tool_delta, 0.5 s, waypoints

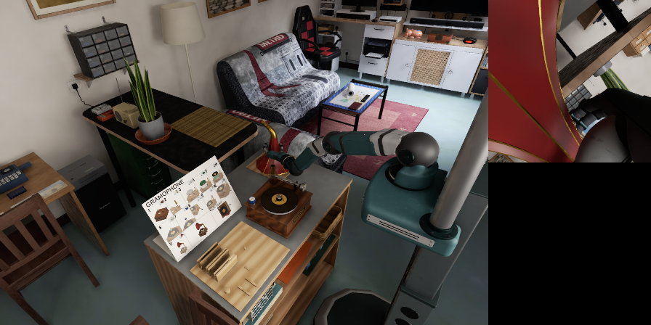R 101 962 1414, 8 -12 99, -100 0 8, 55, tips 15 12 124, 24 83 125, 6 81 126. Base. Camera 1107, -4 60 80, 100 7 0

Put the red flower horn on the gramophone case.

R500500500499500500480t503540490i499478497m500478494 B500500500
